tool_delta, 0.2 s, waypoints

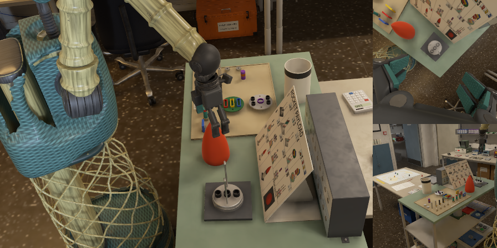R -44 931 1030, 0 100 0, 36 0 -93, 112. Base. Camera 1349, -9 67 74, 99 13 0

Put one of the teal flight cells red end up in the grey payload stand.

R507474492500500502500 B500500500
